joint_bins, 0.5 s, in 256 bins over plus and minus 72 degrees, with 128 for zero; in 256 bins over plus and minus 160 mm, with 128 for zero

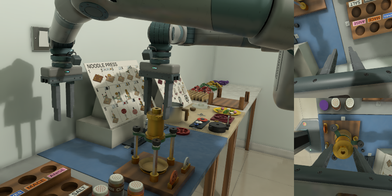R joints 90 4 -93 106 89 -87 -158, 468 97 222, 0 0 -100, 98 -18 0, 65. L joints 100 25 -118 66 -71 72 -151, 753 228 194, 0 0 -100, 12 99 0, 38. Torso joints 785. Base. Camera 151 808 449, 44 -87 -22, -89 -46 5

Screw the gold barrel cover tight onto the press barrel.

127 128 128 128 127 128 154 91 128 128 128 128 128 128 128 75 128 128 128 128
